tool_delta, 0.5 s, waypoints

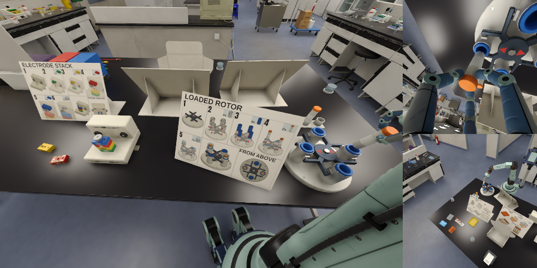R 593 327 273, 30 87 40, -86 7 50, 27, tips 0 -21 146, 17 10 145, -21 12 146. Base. Head -17 50. Camera 553, 0 77 64, 100 0 0

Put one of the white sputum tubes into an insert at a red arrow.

R511499509499499500485t500516493i484490491m519485489 B500500500
